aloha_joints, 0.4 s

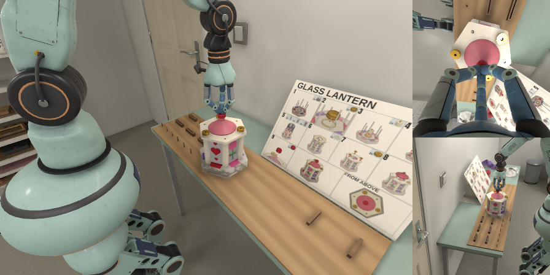R joints 15 11 122 3 40 3, 369 -98 226, 0 0 -100, 94 -33 0, 0, tips 0 -8 145, 6 4 144, -6 4 144. Torso joints 286. Base. Camera 28 -536 513, 44 69 -58, 81 -58 -7
[0.256, 0.193, 2.123, 0.047, 0.705, 0.046, 0.00, 0.000, -0.008, 0.145, 0.006, 0.004, 0.144, -0.006, 0.004, 0.144, 0.286, 0.000, 0.000, 0.000]

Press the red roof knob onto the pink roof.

[0.255, 0.214, 2.125, 0.048, 0.681, 0.045, 0.00, 0.000, 0.002, 0.140, -0.005, -0.002, 0.137, 0.005, -0.002, 0.137, 0.285, 0.000, 0.000, 0.000]
